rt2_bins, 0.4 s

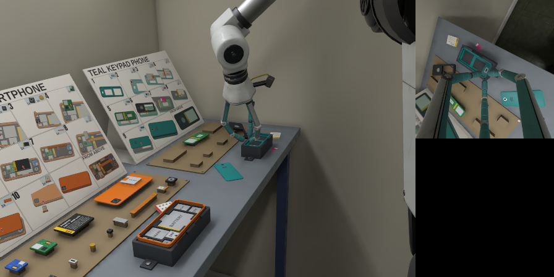R 280 -657 63, -11 -41 -91, 28 86 -42, 18, tips 0 -15 200, 14 7 199, -13 7 200. Base. Camera 204 380 431, 17 -93 -33, -99 -17 -4

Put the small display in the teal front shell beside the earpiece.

0 155 149 141 122 130 161 200 128 120 128 134 132 128 121 132 128 128 128 128
